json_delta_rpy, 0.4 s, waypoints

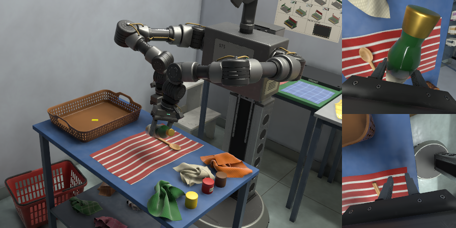R 367 -210 57, 0 0 -100, -100 0 0, 32. L 558 -39 110, 23 -12 -97, 87 -42 26, 57. Base. Camera 1591 918 947, -67 -58 -47, -68 73 7

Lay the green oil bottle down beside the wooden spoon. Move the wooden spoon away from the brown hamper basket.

{"right": {"position": {"x": -2.7, "y": -0.2, "z": -0.3}}, "left": {"position": {"x": -28.3, "y": -46.8, "z": -21.0}, "rotation": {"roll": -14.3, "pitch": 16.8, "yaw": 13.0}, "grip": 0.43}}
